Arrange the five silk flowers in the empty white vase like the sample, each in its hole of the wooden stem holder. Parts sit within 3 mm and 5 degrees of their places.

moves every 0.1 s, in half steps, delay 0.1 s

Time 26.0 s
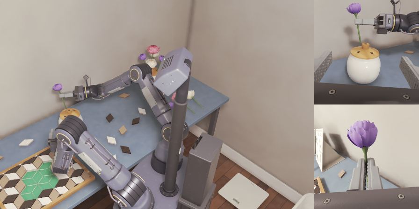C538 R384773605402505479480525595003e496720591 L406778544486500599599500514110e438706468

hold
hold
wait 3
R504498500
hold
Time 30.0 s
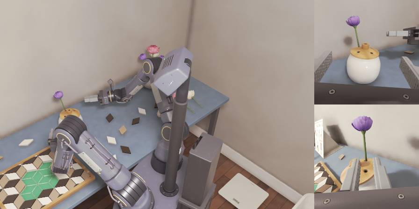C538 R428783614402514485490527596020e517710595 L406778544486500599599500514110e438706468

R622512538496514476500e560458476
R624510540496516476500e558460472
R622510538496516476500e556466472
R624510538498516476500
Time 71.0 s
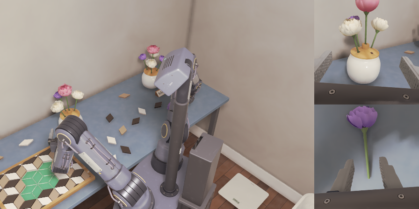C538 R560813640480596517565500576040e550697584 L406778545486500599599500514110e438706468

hold
hold
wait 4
R498498498
hold
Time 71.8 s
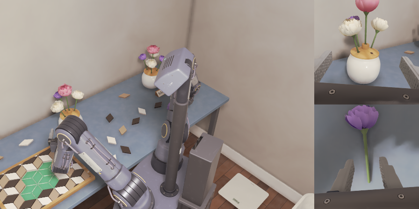C538 R559815640480596518565500576040e549697585 L406778545486500599599500514110e438706468

hold
hold
R492510506500500500482
R484522514
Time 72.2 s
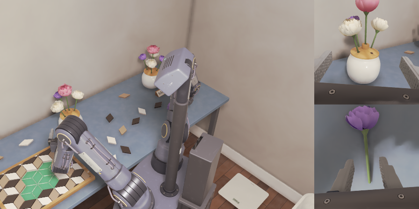C538 R558816640480596518565500576040e549698586 L406778544486500599599500514110e438706468

R480530518
R480532518502500502500
R486528512
R492522506
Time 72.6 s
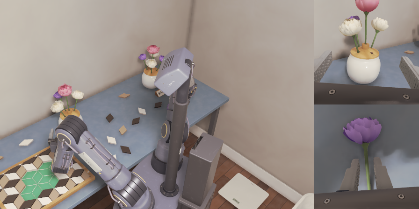C538 R554823644479596518565500576022e547702592 L406778545486500599599500514110e438706468

R496512502
hold
hold
R502498496500500500478
hold
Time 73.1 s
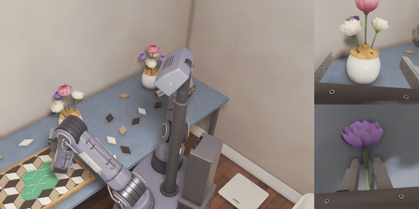C538 R553824645479596518565500576022e547703594 L406778545486500599599500514110e438706468

hold
hold
hold
hold
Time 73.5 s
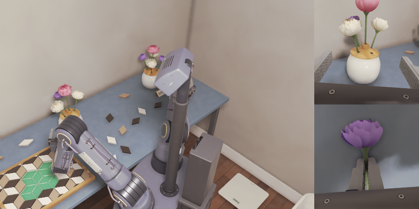C538 R553824644479596518565500576004e547703594 L406778545486500599599500514110e438706468

hold
hold
R500480500502498502500
R498458500502496504500
R494432496504494508500
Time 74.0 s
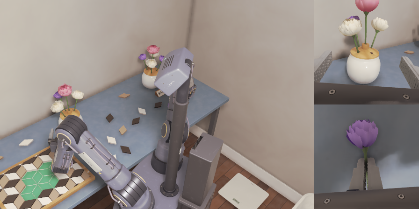C538 R553819645477595518564501577003e548701591 L406778545486500599599500514110e438706468

R486412494506492512500
R468404486508488520500
R442406476510484528500
R416422464514480534500
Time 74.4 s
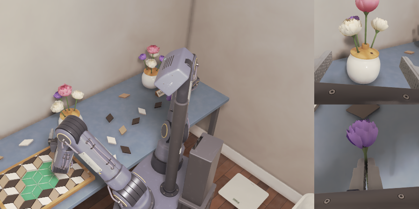C538 R544799641460589522556505583003e552693577 L406778545486500599599500514110e438706468

R396440456518476540500
R384458452518476542500
R384470452518476542500
R380472448518474542500
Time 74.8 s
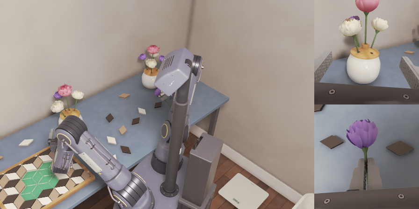C538 R522792632434572523540508591003e555690568 L406778544486500599599500514110e438706468

R386472448518476540500
R384472446518476542500
R388472448518476542500
R386470446518474542500
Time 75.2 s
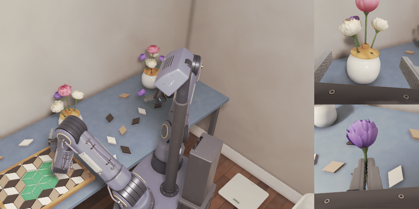C538 R497786621412545516520504598003e553691573 L406778544486500599599500514110e438706468

R388470444518474542500
R388470442518476542500
R388470442518476542500
R388470442518474542500
